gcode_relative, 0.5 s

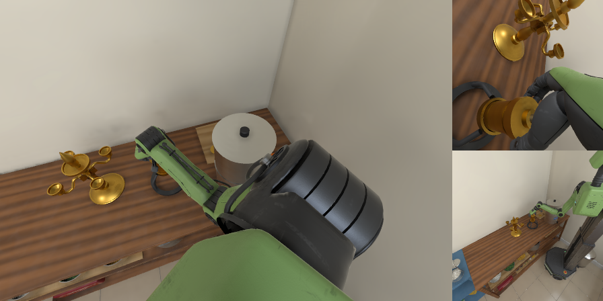R 567 -191 203, 6 -42 -91, 83 53 -19, 66, tips 15 5 125, 24 86 126, 6 86 126, -10 41 66. Base. Camera 95 -56 846, 35 -44 -83, -78 -63 0

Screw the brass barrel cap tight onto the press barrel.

G91 G1 X1.2 Y-1.6 Z0.5 A13.8 B8.6 C-32.1 S48.2
M100 (thumb) 0.9 13.5 0.0
M100 (index) -0.7 -2.5 0.0
M100 (middle) -0.1 -4.5 -0.2
M100 (ring) 0.0 0.0 -3.6
